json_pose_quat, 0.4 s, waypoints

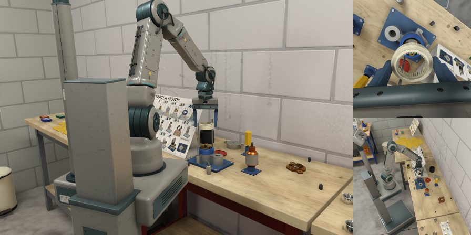R 450 -107 182, 0 1 -100, -21 98 1, 77. Base. Camera -725 -473 500, 89 39 -22, 39 -92 -3
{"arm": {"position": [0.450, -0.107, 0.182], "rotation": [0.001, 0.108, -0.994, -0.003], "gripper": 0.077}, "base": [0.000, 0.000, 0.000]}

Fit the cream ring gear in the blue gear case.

{"arm": {"position": [0.450, -0.108, 0.115], "rotation": [0.000, 0.108, -0.994, -0.003], "gripper": 0.067}}
